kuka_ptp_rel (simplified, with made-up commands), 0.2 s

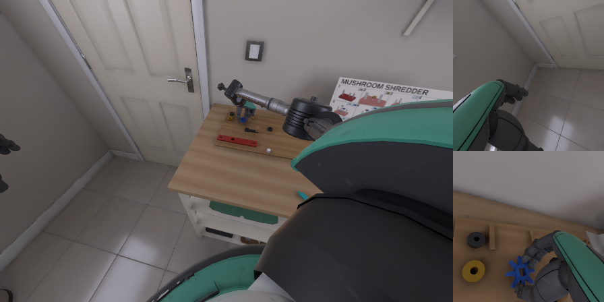R joints 62 47 -61 52 -146 81 -88, 564 -541 44, 0 0 -100, 9 -100 0, 31, tips 15 21 125, 24 68 126, 6 66 125, -10 41 63, -21 40 57. L joints 53 41 -30 118 45 -104 42, 487 189 279, 0 0 -100, -100 0 0, 96, tips 15 12 123, 21 -106 124, 4 -106 125, -13 -107 122, -28 -104 102. Torso joints 350. Base. Head -37 46. Camera 80 -49 527, 53 -42 -74, -60 -80 2

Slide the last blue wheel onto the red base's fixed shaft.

R: PTP_REL {A1 3.04, A2 2.23, A3 0.72, A4 3.51, A5 1.38, A6 4.39, A7 -2.02}
R: GRIP(15.9)
L: PTP_REL {A1 0.05, A2 -0.08, A3 -0.09, A4 -0.17, A5 -0.06, A6 0.05, A7 -0.05}
